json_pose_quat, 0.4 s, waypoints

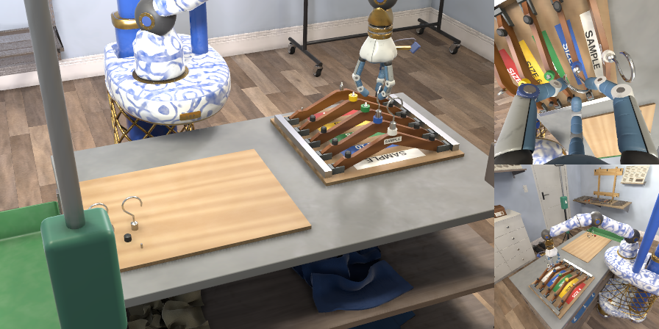R 447 473 178, 0 0 -100, 66 -75 -1, 31, tips 0 -24 146, 21 11 147, -21 12 147. Base. Camera 1873 -360 921, -82 28 -51, 33 94 -2
{"arm": {"position": [0.447, 0.473, 0.178], "rotation": [0.003, -0.937, -0.350, 0.001], "gripper": 0.031, "thumb": [0.000, -0.024, 0.146], "index": [0.021, 0.011, 0.147], "middle": [-0.021, 0.012, 0.147]}, "base": [0.000, 0.000, 0.000]}

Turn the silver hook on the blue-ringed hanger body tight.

{"arm": {"position": [0.444, 0.475, 0.178], "rotation": [0.002, -0.978, -0.207, 0.004], "index": [0.020, 0.012, 0.146]}}
